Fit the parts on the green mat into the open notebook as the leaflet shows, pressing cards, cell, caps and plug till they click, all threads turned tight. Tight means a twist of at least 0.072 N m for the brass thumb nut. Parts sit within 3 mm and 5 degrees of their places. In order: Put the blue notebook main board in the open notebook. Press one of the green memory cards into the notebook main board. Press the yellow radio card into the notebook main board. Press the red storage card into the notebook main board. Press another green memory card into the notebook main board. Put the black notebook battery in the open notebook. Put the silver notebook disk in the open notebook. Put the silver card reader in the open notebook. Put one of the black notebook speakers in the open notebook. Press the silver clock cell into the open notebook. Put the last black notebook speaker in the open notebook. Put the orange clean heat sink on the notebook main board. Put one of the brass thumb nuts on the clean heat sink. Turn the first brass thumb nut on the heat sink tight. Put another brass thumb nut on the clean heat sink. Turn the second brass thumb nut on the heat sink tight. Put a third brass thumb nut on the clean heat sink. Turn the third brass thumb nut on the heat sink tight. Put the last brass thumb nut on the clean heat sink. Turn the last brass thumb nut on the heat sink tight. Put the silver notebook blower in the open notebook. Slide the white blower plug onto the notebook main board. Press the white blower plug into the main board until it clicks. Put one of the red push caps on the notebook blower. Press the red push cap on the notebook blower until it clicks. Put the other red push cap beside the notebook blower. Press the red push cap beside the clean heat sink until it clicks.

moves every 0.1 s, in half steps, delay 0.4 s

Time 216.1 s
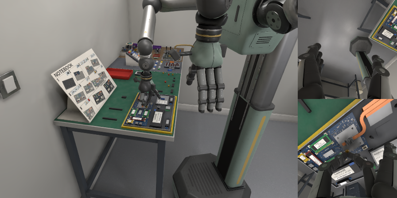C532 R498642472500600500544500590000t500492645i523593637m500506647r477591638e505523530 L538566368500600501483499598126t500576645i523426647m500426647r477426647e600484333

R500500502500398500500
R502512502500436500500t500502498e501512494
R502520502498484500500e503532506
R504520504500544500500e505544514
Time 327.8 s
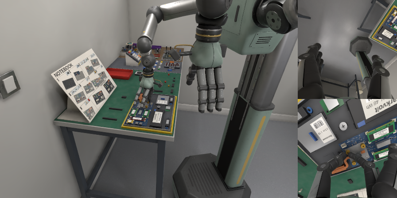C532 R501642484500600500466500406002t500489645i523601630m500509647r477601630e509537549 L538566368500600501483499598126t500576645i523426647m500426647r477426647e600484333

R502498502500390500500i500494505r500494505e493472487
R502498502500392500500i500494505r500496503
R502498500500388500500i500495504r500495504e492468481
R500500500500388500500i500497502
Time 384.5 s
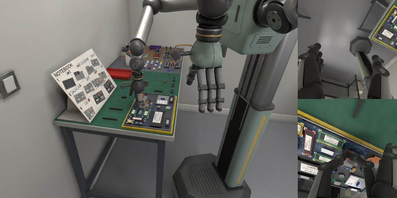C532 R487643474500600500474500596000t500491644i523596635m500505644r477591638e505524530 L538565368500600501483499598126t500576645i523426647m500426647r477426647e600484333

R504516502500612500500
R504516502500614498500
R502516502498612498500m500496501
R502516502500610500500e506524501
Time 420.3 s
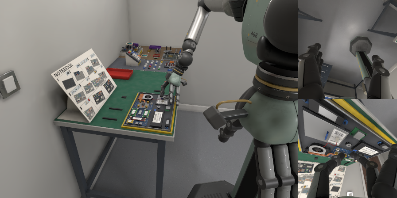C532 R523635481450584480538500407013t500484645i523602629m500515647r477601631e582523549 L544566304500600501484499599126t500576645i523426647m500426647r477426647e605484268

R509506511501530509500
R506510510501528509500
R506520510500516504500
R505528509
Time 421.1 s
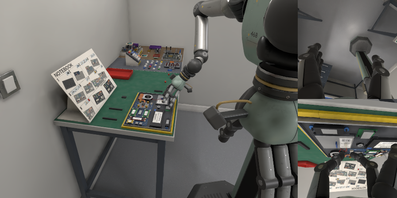C532 R525639487438579502496500400013t500484645i523602629m500515647r477601631e576533546 L544566304500600501484499599126t500576645i523426647m500426647r477426647e605484268

hold
hold
R502498499
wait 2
R502500499
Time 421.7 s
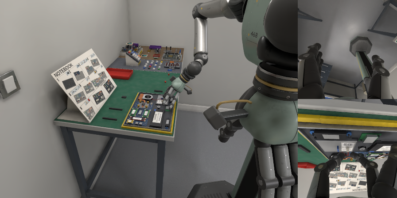C532 R525641487438578502496500400013t500484645i523602629m500515647r477601631e575533546 L544566304500600501484499599126t500576645i523426647m500426647r477426647e605484268

hold
R502498499500502500500
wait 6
R502506499499494498500
R500510500498490497500
R497508499
R496508500
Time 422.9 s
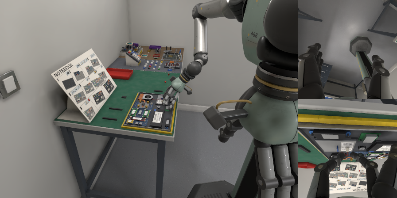C532 R525641487438578502496500400013t500484645i523602629m500515647r477601631e575534546 L544566304500600501484499599126t500576645i523426647m500426647r477426647e605484268

R496508500
R497506499
R500502500
hold
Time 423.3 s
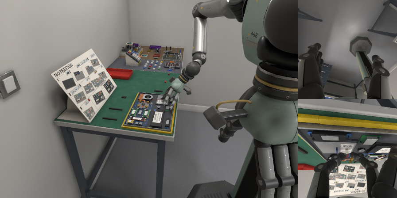C532 R524643487439579499500499400013t500484645i523602629m500515647r477601631e575533546 L544566304500600501484499599126t500576645i523426647m500426647r477426647e605484268

hold
Rt500502500m500498500r500502498
Rt500505500m500495500
hold
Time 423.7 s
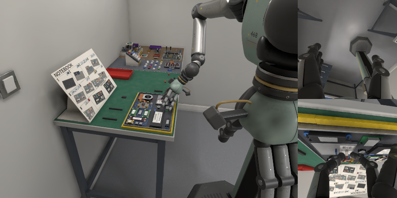C532 R524644487439579499500499400013t500484645i523602629m500515647r477601631e574534546 L544566304500600501484499599126t500576645i523426647m500426647r477426647e605484268

Rt500505500m500495500
Rt500505500m500495500
Rt500502499i500499501m500495498r500502498
Rt500503498i500494505m500493496r500499501
Rr500497502
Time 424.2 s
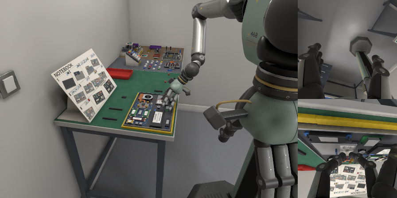C532 R524644487439579499500499400006t500488645i523602629m500511647r477600632e574534546 L544566304500600501484499599126t500576645i523426647m500426647r477426647e605484268

Rt500506498i500494505m500491497r500496503
Ri500494505m500492498
Ri500494505r500494504
hold
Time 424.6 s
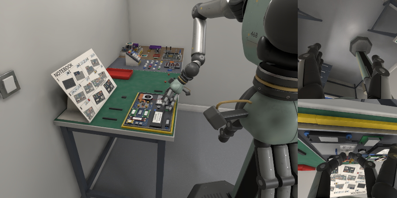C532 R524644487439579499500499400004t500488645i523598633m500510646r477598633e574534546 L544566304500600501484499599126t500576645i523426647m500426647r477426647e605484268

R498490501i500499500r500494504
R494482501500502500500r500495503
R493484500499512494500
R493492497496524486500
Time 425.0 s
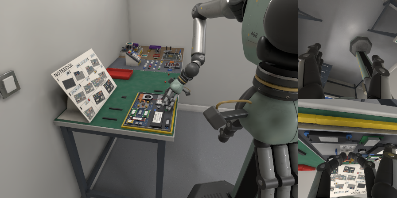C532 R524644487439579499500499400004t500489645i523593638m500510647r477592637e574534546 L544566304500600501484499599126t500576645i523426647m500426647r477426647e605484268

R491496496495530484500
R492496495495530484500
R493496497493530485500
R495498499493530485500
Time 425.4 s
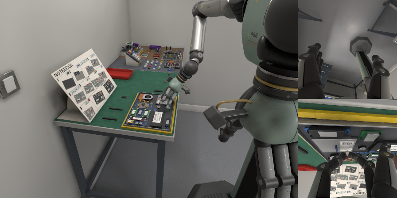C532 R522642487444583503491498400004t500489645i523589640m500510647r477588640e574531546 L544566304500600501484499599126t500576645i523426647m500426647r477426647e605484268

R495498499492530484500
R496498500491530485500e453506477
R493500500492532486500
R493500500492532486500
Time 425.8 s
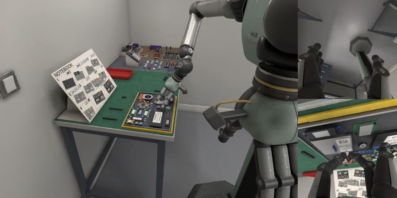C532 R520641486455588511468495405003t500489645i523589640m500510647r477588640e568532544 L544566304500600501484499599126t500576645i523426647m500426647r477426647e605484268

R495500499489532486500
R496498498487532487500
R496498498487530489500
R495500499488530491500
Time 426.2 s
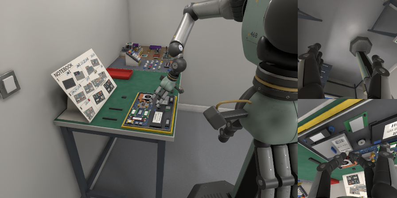C532 R518642486467593514447494415003t500489645i523589640m500510647r477588640e560533540 L543566304500600501484499599126t500576645i523426647m500426647r477426647e605484268

R492500498486530492500
R492498498486530492500
R493498500486530492500
R495500499484530493500
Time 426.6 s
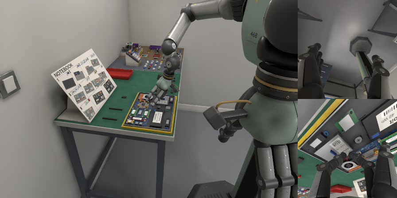C532 R517642485478597511428492431003t500489645i523589640m500510647r477588640e557534538 L544566304500600501484499599126t500576645i523426647m500426647r477426647e606484268

R495500499484528496500
R495498499484528496500
R496498500484530496500
R493500500485530498500
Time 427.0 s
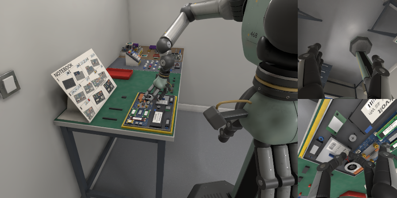C532 R515642485486599504414490450003t500489645i523589640m500510647r477588640e557533539 L543566304500600501484499599126t500576645i523426647m500426647r477426647e606484268

R495500499483528499500
R496500498484530500500
R496498500484530500500
R496498500483528503500
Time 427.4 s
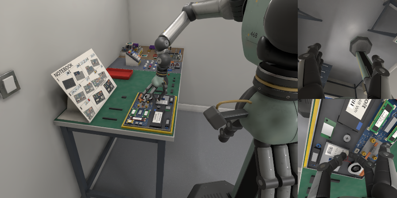C532 R513642484489599495405488472003t500489645i523589640m500510647r477588640e560532540 L544566304500600501484499599126t500576645i523426647m500426647r477426647e606484268

R495500499483530503500
R496500498483530503500
R497504499486524504500
R498506501489520504500
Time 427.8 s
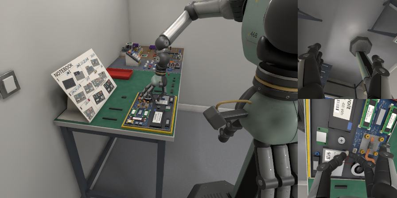C532 R512642484486598485401486496003t500489645i523589640m500510647r477588640e564531542 L544566304500600501484499599126t500576645i523426647m500426647r477426647e606484268

hold
R502500499
hold
Rm500491496r500499501
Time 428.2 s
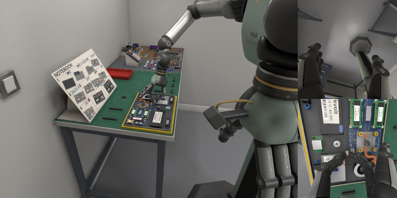C532 R510643484481596478403484517003t500489645i523589640m500510647r477588640e568530544 L544566304500600501484499599126t500576645i523426647m500426647r477426647e606484268

hold
hold
hold
hold
R494500501501502506500
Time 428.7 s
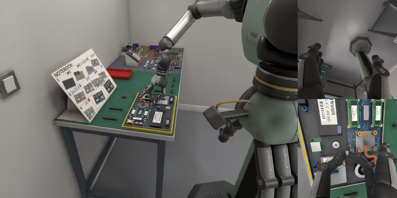C532 R510643483480595477403484518003t500489645i523589640m500510647r477587640e568530544 L543566304500600501484499599126t500576645i523426647m500426647r477426647e605484268

R485500502503502512500
R486502504504500514500
R490502503504500511500
R494504501501500506500
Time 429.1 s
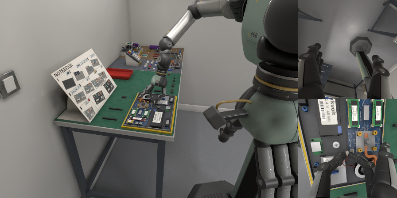C532 R510643484478595478403482518003t500489645i523589640m500510647r477587641e568530544 L544566304500600501484499599126t500576645i523426647m500426647r477426647e605484268

R498506501
R502506499
R502504499
hold
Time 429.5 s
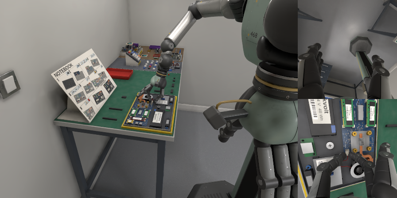C532 R507644484471594480405475518003t500489645i523589640m500510647r477587641e568531544 L544566304500600501484499599126t500576645i523426647m500426647r477426647e605484268

hold
hold
hold
hold
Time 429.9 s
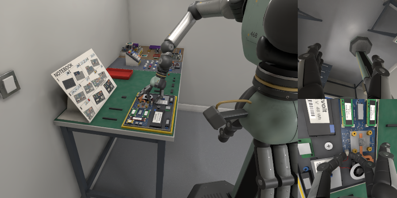C532 R507645484471594480405475518003t500489645i523589640m500510647r477587641e568531544 L543566304500600501484499599126t500576645i523426647m500426647r477426647e605484268

hold
hold
hold
Rt500502499i500503498m500495498
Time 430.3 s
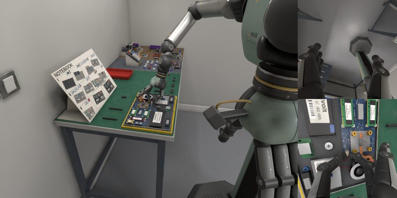C532 R507645484471594480405475518003t500489645i523589640m500510647r477587641e568531544 L544566304500600501484499599126t500576645i523426647m500426647r477426647e605484268

R504500500t500499500i500501500m500499500
Rm500501500
Rt500499500
R502498499t500499500i500499500m500501500
Rt500498500i500500501
Rt500496500m500504500
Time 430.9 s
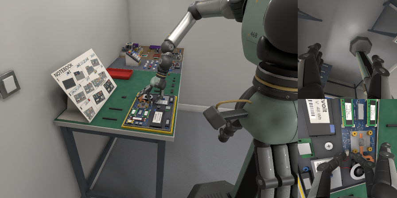C532 R507645484471594480405475518005t500488645i523589640m500511648r477587641e568531544 L544566304500600501484499599126t500576645i523426647m500426647r477426647e606484268

Rt500496500m500505500
Rm500506500
Rm500506500
hold
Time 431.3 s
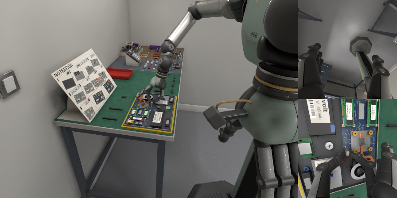C532 R507645484471594480405475518008t500486645i523589640m500512647r477587641e568531544 L544566304500600501484499599126t500576645i523426647m500426647r477426647e605484268

Rt500498500m500507501
Ri500501499
R502498499m500507502
R503496498t500497500m500508502
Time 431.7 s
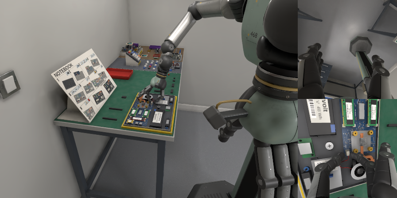C532 R507646484471594480405475518011t500485645i523588641m500513646r477587641e568531544 L544566304500600501484499599126t500576645i523426647m500426647r477426647e605484268

Rt500497501
R503492498m500508503
R503484498m500509503
R503480498502496499500t500496502
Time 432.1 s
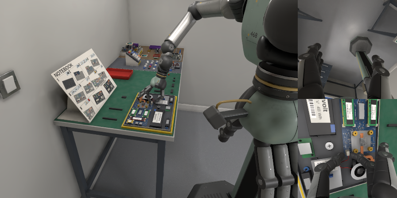C532 R507646484471594480405475518011t500485644i523585643m500514646r477587641e568531544 L544566304500600501484499599126t500576645i523426647m500426647r477426647e605484268

R501486502504486500500t500499500
R501492502506476499500t500501500i500507496m500497499r500507495
R500496500508472498500i500512492m500494498r500511492
R500496500508468498500i500510493m500493498r500512491
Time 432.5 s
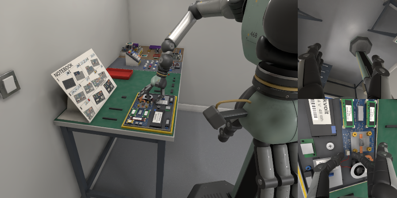C532 R507643484471594480405475517021t500482645i523584643m500521648r477587641e569530545 L544566304500600501484499599126t500576645i523426647m500426647r477426647e605484268

R500496500508466498500i500513490r500510493
R501498497509466499500r500507495e481500492
R501498497509466499500
R500496500508466498500i500506494
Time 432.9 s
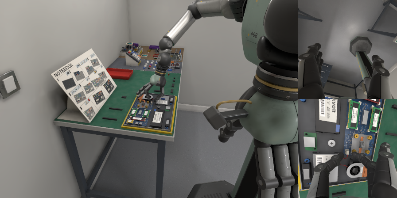C532 R507642484477595479403475495017t500483645i523592638m500517647r477595635e567530544 L543566304500600501484499599126t500576645i523426647m500426647r477426647e605484268

R500496500510466497500i500504496
R501498497511468498500r500501499
R501498497509466499500i500504496
R500496500508466498500i500504496
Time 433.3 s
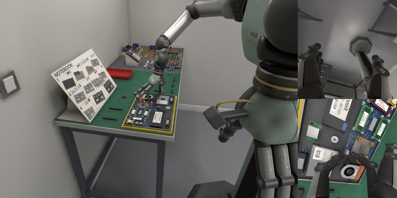C532 R507641484483596480408477468014t500483645i523599633m500515647r477602630e564531543 L544566304500600501484499599126t500576645i523426647m500426647r477426647e605484268

R499496498508468498500
R499496498509466499500
R499496498509466499500
R502498499509468499500i500504496
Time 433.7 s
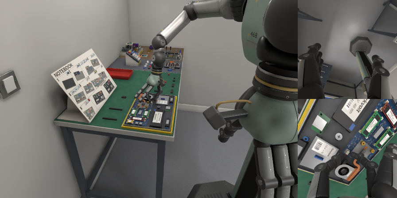C532 R506641483489598483419481444014t500483645i523598633m500515646r477601630e560532541 L544566304500600501484499599126t500576645i523426647m500426647r477426647e606484268

R502498499510466497500
R501496497510466497500t500504500m500497500e472496484
R499496498509466499500t500503499m500498499r500501499
R499498498509466499500t500505498i500502498m500494498r500499501
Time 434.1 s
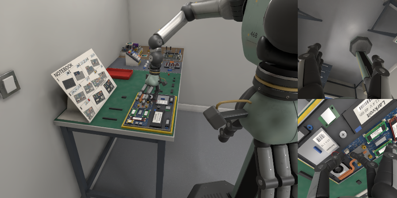C532 R506641483494599487436486424014t500483645i523598633m500515646r477601630e556532538 L544566304500600501484499599126t500576645i523426647m500426647r477426647e606484268

R501498497508466498500t500503500i500505496m500498500r500501499
R501496497508468498500t500502500m500499500
R502496499509468499500t500503499i500503498m500496499r500499500
R502498499507474500500t500500501i500503497m500499501r500502498
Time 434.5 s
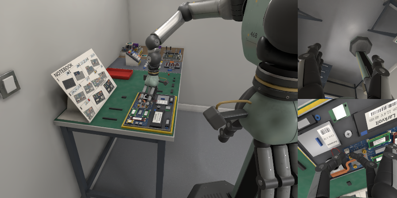C532 R506641483498600493458493409009t500486645i523598634m500513646r477601631e552532535 L544566304500600501484499599126t500576645i523426647m500426647r477426647e606484268

R502498499504488500500t500502499m500498499r500502498
Rt500499500m500502501r500504496
R500498500500500500500t500499500m500501501r500503497
hold
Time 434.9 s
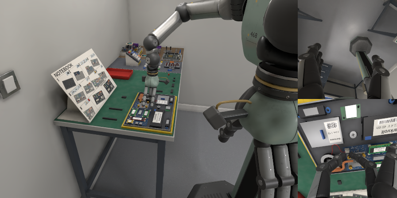C532 R506640483500600499481499402003t500489644i523600631m500509645r477598633e548532533 L544566304500600501484499599126t500576645i523426647m500426647r477426647e606484268

Rr500502498
hold
hold
Rr500502498
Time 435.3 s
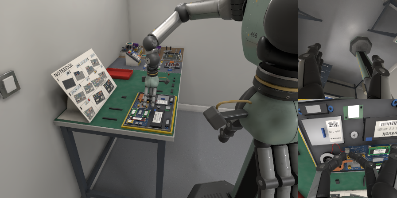C532 R505640483500600499482499402005t500488644i523602629m500511647r477597634e548533532 L544566304500600501484499599126t500576645i523426647m500426647r477426647e606484268

hold
hold
Rr500504497
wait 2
R503506501t500503501m500496500r500505495
R503512501t500504501m500494500
R501510502
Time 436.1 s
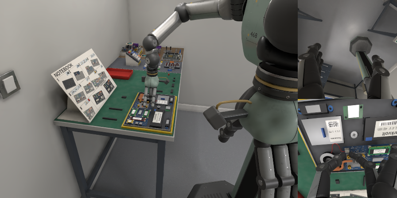C532 R505640483500600499482499402005t500488645i523602629m500511647r477597634e548533532 L544566304500600501484499599126t500576645i523426647m500426647r477426647e606484268

R501506502t500501499m500498499
R503506501t500505498i500498502m500494497r500503498
R502510499i500495504m500494497r500501499
R502512499i500494505m500494498r500499500
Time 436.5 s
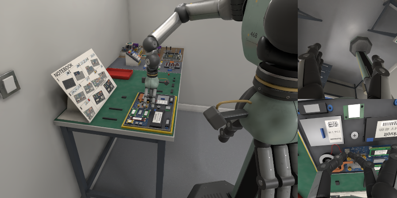C532 R505642483500600499482499402000t500490645i523602629m500507647r477598633e548533532 L544566304500600501484499599126t500576645i523426647m500426647r477426647e606484268

R504516502i500494505r500498502
R505522504i500494504r500495504
R503526505i500494504r500494505
R503526505r500497503
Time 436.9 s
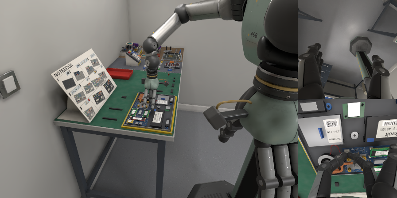C532 R505643482500600499482499402000t500491645i523598632m500505645r477598633e547534532 L544566304500600501484499599126t500576645i523426647m500426647r477426647e606484268

R503522505
R503510505t500503499i500502499m500499500r500502498
R503494505t500499500i500507495m500503502r500507494
R503482505t500497500i500509493m500506502r500509493
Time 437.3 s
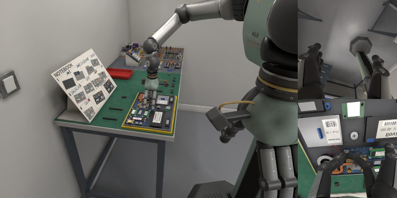C532 R505644482499600499482499402000t500491645i523592637m500504645r477594637e547534531 L544566304500600501484499599126t500576645i523426647m500426647r477426647e605484268

R504474502i500509493
R506480499r500507494
hold
hold
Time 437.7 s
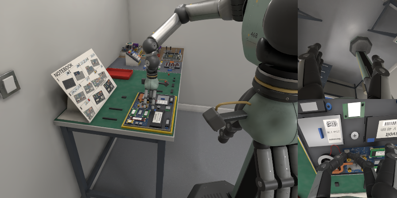C532 R505643483500600499482499402000t500490645i523597634m500507646r477596635e548534532 L543566304500600501484499599126t500576645i523426647m500426647r477426647e605484268

hold
hold
hold
hold
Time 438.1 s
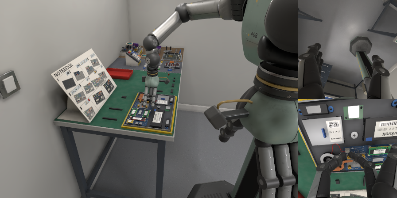C532 R506640483500600499482499402004t500488645i523603629m500510647r477602629e548533533 L544566304500600501484499599126t500576645i523426647m500426647r477426647e606484268

R504498502
hold
R501500502
hold
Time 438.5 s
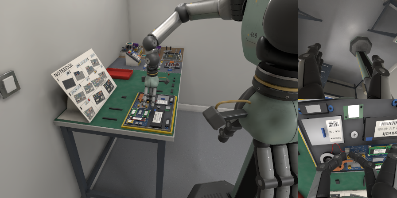C532 R505640483500600499482499402004t500488645i523603629m500510647r477603629e548533533 L543566304500600501484499599126t500576645i523426647m500426647r477426647e606484268

hold
hold
hold
hold
